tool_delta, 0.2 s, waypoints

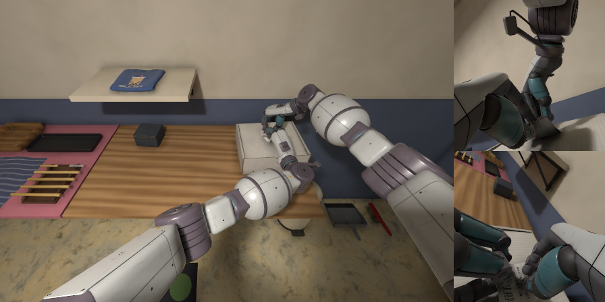R 204 599 786, -10 99 6, -81 -12 57, 3, tips 21 46 153, 30 70 155, 6 70 155. L 209 582 713, -13 52 85, 34 82 -45, 0, tips 21 -49 152, 30 -66 154, 6 -67 154. Base. Head 0 43. Camera 1504, 0 68 73, 100 0 0

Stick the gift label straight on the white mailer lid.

R500499503500500500503t501497501i500499499m500501500 L501500498500500500503t500504500i500496500m500496500 B500500500 E499500
